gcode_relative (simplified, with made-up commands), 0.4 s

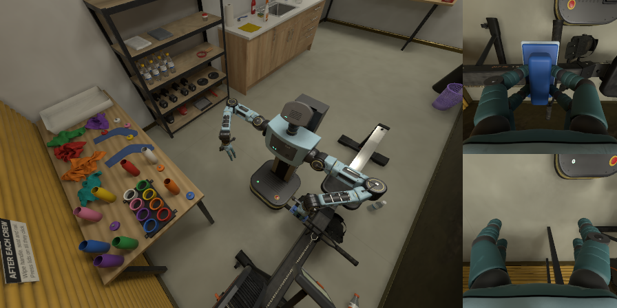R 328 -329 771, 0 0 -100, 0 100 0, 112, tips 19 -66 131, 19 66 131, -19 66 131, -19 -66 131. L 327 330 770, -1 0 -100, -100 -1 1, 23, tips 19 19 130, 19 -20 131, -19 -20 131, -19 19 131. Base. Camera 789 264 1869, -36 -43 -83, -71 70 -5

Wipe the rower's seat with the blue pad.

T2 G91 G1 X-9.8 Y1.5 Z-22.7 A0.0 B0.0 C0.0 S8.4
